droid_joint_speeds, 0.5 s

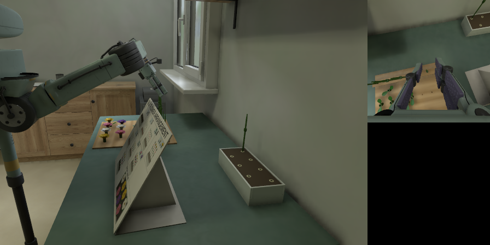R joints -3 115 -88 88 -99 100 101, 706 380 250, 56 -13 -82, -22 -98 0, 30. Torso joints 612. Base. Camera 565 -778 465, 20 93 -31, 98 -21 2

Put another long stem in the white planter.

[-0.67, -0.12, -0.24, -0.61, -0.08, 0.06, 0.08, 0.75, 0.000, 0.000, 0.000, 0.000]
